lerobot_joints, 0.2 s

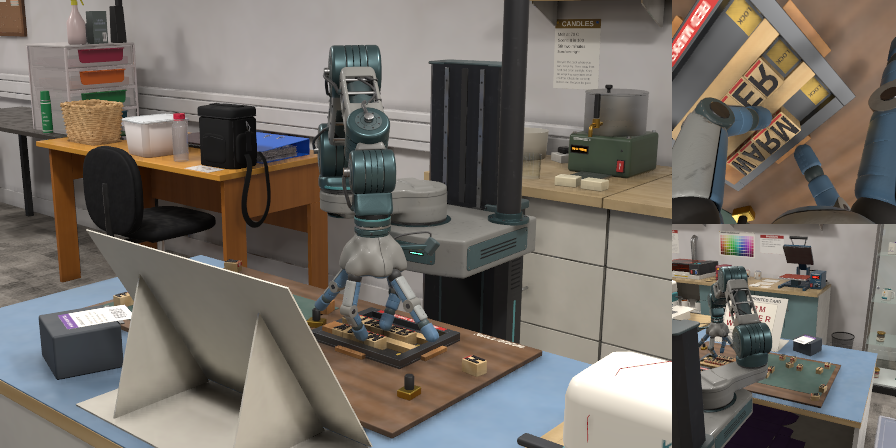R joints 25 -73 40 86 -1 53 48, 512 266 59, 0 1 -100, 100 1 0, 40, tips 0 -30 158, 120 0 142, 0 29 158, -120 0 142. Torso joints 572. Base. Camera 1594 1189 585, -71 -66 -24, -68 73 -1
{"j1.pos": 25.4, "j2.pos": -73.0, "j3.pos": 40.4, "j4.pos": 85.7, "j5.pos": -0.9, "j6.pos": 53.3, "j7.pos": 48.0, "grip.pos": 25, "thumb_x.pos": 0.0, "thumb_y.pos": -29.9, "thumb_z.pos": 157.5, "index_x.pos": 119.8, "index_y.pos": 0.0, "index_z.pos": 142.0, "middle_x.pos": 0.0, "middle_y.pos": 28.8, "middle_z.pos": 157.8, "ring_x.pos": -120.2, "ring_y.pos": 0.0, "ring_z.pos": 141.6, "t1.pos": 572.0, "forward.pos": 0.0, "left.pos": 0.0, "turn_left.pos": 0.0}

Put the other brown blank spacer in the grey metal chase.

{"j1.pos": 27.9, "j2.pos": -75.0, "j3.pos": 36.3, "j4.pos": 89.0, "j5.pos": -1.0, "j6.pos": 54.1, "j7.pos": 46.6, "grip.pos": 26, "thumb_x.pos": 0.0, "thumb_y.pos": -30.1, "thumb_z.pos": 157.6, "index_x.pos": 123.0, "index_y.pos": 0.0, "index_z.pos": 139.7, "middle_x.pos": 0.0, "middle_y.pos": 30.2, "middle_z.pos": 157.7, "ring_x.pos": -122.6, "ring_y.pos": 0.0, "ring_z.pos": 139.2, "t1.pos": 572.0, "forward.pos": 0.0, "left.pos": 0.0, "turn_left.pos": 0.0}
